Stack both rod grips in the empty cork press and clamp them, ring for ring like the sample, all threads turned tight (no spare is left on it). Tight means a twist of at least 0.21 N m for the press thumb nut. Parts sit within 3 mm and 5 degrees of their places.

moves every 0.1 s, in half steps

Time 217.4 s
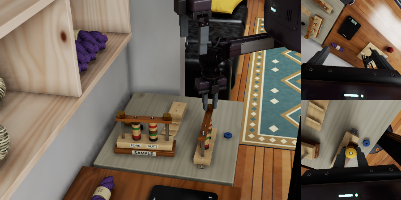C531 R548725608500600500596500529027e629665639 L522613505500600500530500405110e597541490

hold
hold
R502500501500506500500
R502500501500542500500
R502500501500580500500
R502500501500596500500
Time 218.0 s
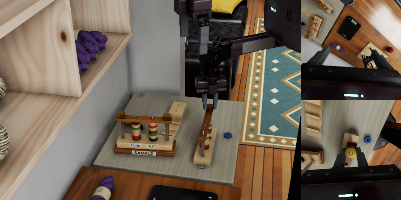C531 R548725608500600500600500498027e630665641 L522613505500600500530500405110e597541490

R504500502500600500500
R504500502500600500500
R504500502500600500500
R504500502500600500500
R504500502500600500500
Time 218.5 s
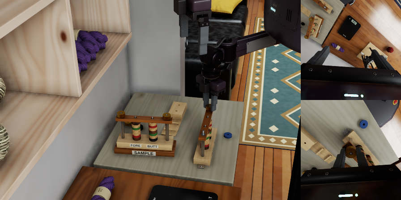C531 R548725609500600500557500418027e630664648 L522613505500600500530500405110e597541490

R504500502500600500500
R504500502500598500500
R504500502500598500500
R504500502500600500500
R504500502500600500500
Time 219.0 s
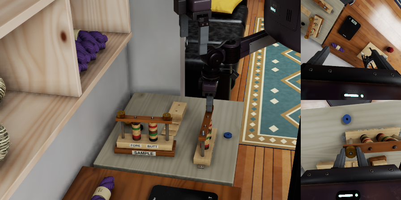C531 R548725609500600500466500406027e628664653 L522613505500600500530500405110e597541490

R504500502500600500500
R502500501500600500500
R502500501500600500500
R502500501500600500500
R502500501500600500500e488504502
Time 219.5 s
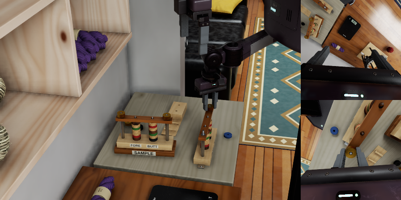C531 R548725609500600500407500464027e623665656 L522613505500600500530500405110e597541490

R502500501500600500500
R502500501499594502500
R502500501499558502500
R502500501500520500500
hold
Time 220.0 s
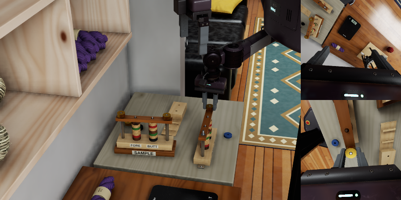C531 R548725609500600500407500536027e620665657 L522613505500600500530500405110e597541490

hold
R502500501499532502500
R502502501499566502500
R502502501500578500500
R502502501500578500500
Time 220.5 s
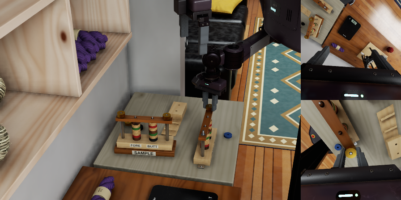C531 R548725609500600500428500569027e618666657 L522613505500600500530500405110e597541490

R502502501499580502500
R502502501499574502500
R502502501500546500500
hold
hold
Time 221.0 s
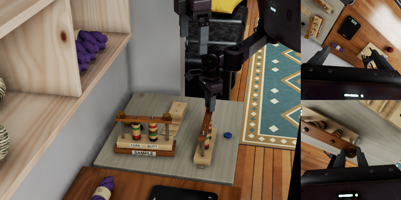C531 R548725609500600500470500595027e613667658 L522613505500600500530500405110e597541490

hold
R502502501500500500510
hold
hold
hold
R502498501499492502500
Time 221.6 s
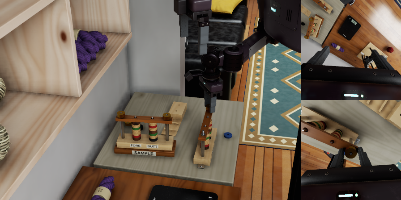C531 R548725609500600500471500596037e613667658 L522613505500600500530500405110e597541490

R502498501499456502500
R503498499500418500500
R503498499500400500500
R502498501500396500500
R502500501500396500500
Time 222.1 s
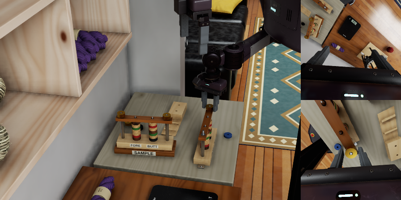C531 R548725608500600500415500553037e619666657 L522613505500600500530500405110e597541490

R502500501500396500500
R502498501500398500500
R502498501499398502500
R502500501499398502500
R502500501500398500500
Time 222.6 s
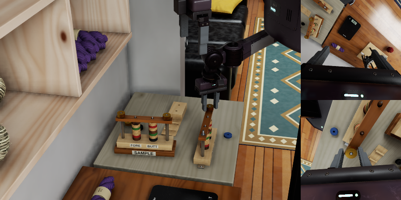C531 R548725609499600500409500459037e625664655 L522613505500600500530500405110e597541490

R502498501500396500500
R502498501500396500500
R502500501500398500500
R502500501500398500500
R502500501500398500500
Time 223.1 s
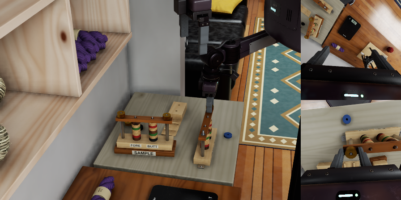C531 R548725609500600500484500401037e629663651 L522613505500600500530500405110e597541490

R502498501500398500500
R502500501500396500500
R502500501500396500500
R502498501500398500500
R502498501500398500500
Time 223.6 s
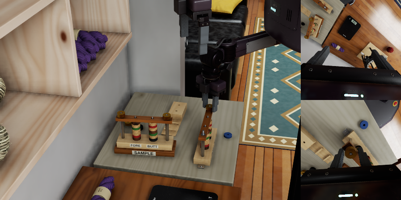C531 R548725609500600500573500432037e630664646 L522613505500600500530500405110e597541490

R502500501500396500500
R502500501502396501500
R502498501500398500500
R502498501500404500500
R502500501500440500500
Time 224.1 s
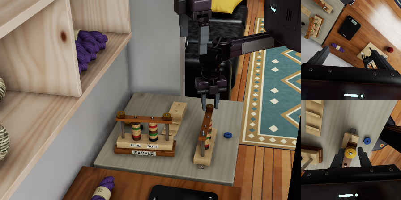C531 R548725609500600500598500521037e629665641 L522613505500600500530500405110e597541490

hold
hold
hold
R502498501500500500463
hold
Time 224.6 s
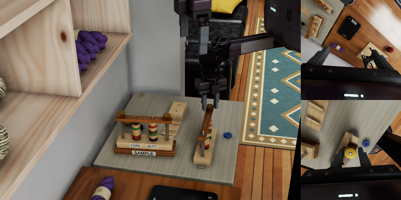C531 R548725609500600500595500530037e629666640 L522613505500600500530500405110e597541490

hold
hold
hold
hold
R502500501500524500500
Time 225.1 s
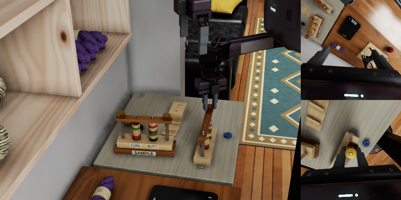C531 R548725609500600500596500528027e629666640 L522613505500600500530500405110e597541490

R502500501500566500500
R502500501500596500500
R502500501500604500500
R502500501500604500500
R502500501500604500500
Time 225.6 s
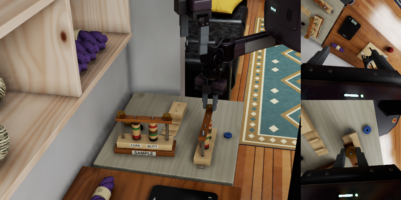C531 R548725609500600500587500450027e630664645 L522613505500600500530500405110e597541490

R502500501500604500500
R502500501500604500500
R502500501500604500500
R502500501500604500500
R502500501500604500500
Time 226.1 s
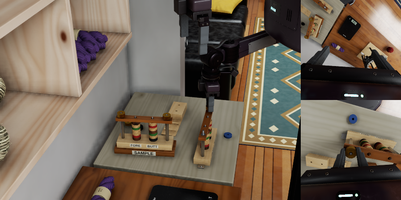C531 R548725609500600500506500400027e629664650 L522613505500600500530500405110e597541490

R502500501500604500500
R502500501500604500500
R502500501500604500500
R502500501500604500500
R502500501500604500500
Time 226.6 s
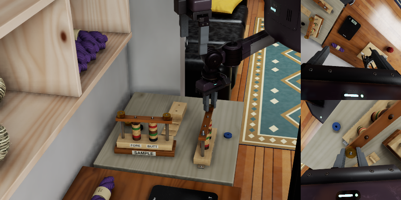C531 R548725609500600500414500449027e625664654 L522613505500600500530500405110e597541490

R502500501500604500500
R502500501500604500500
R502500501500580500500
R504500502500538500500
R504500502500510500500
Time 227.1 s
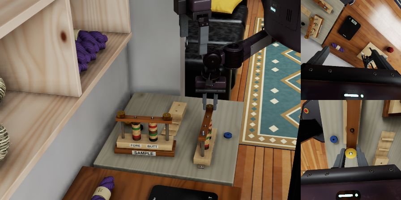C531 R548725609500600500401500513027e621665656 L522613505500600500530500405110e597541490

hold
hold
R502500501500538500500e496502500
R502500501500576500500
R502500501500590500500
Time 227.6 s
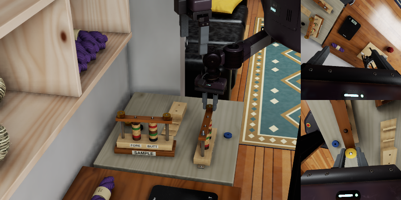C531 R548725609500600500408500540027e620666656 L522613505500600500530500405110e597541490

R502500501500586500500
R504500502500554500500
R504500502500522500500
hold
hold
R502500501500504500517
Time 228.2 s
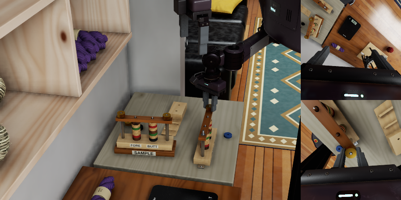C531 R548725609500600500431500573027e617666657 L522613505500600500530500405110e597541490

hold
hold
hold
R502500501
hold
R502498501
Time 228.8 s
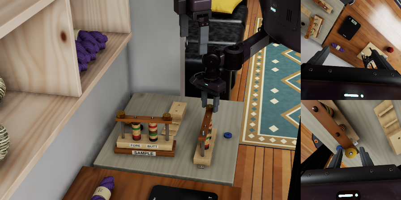C531 R548725609500600500432500574044e617666657 L522613505500600500530500405110e597541490

R502486501
R497472501500498500500
R477468508500488500500
R454472515500476500500
R437494521500458500500
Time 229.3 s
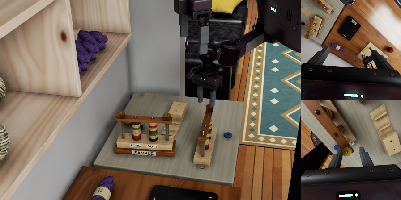C531 R543719610500600500426500567044e611667660 L522613505500600500530500405110e597541490

R427516523500442500500
R425528522500438500500
R425530522499436502500
R424528524499436502500
R424528524499436502500
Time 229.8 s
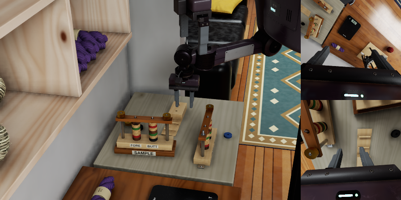C531 R522726616500600500401500516044e606673642 L522613505500600500530500405110e597541490

R424530526500436500500
R424530526502436501500
R424528524501436503500
R424528524499438502500
R424528524499438502500
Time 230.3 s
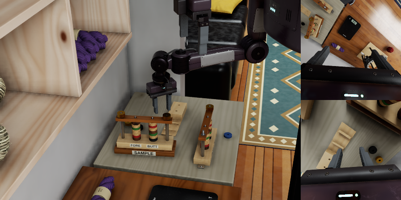C531 R501735623501600500410500457044e590674632 L522613505500600500530500405110e597541490

R424526524499436502500
R424526524499436502500
R424528526501438503500
R426528525502440501500
R429526524500440500500
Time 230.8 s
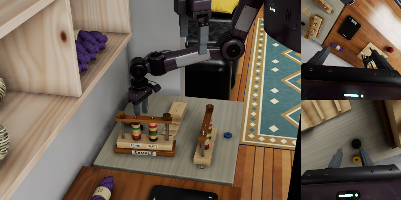C531 R479743629500600500450500413044e568669632 L522613505500600500530500405110e597541490

R444518519499452502500
R464512513499468502500
R484506506
R497498501501496503500
hold
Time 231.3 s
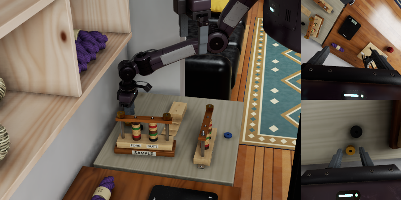C531 R469747632500600500475500403044e556663635 L522613505500600500530500405110e597541490

R504498500500500500500
hold
hold
hold
hold
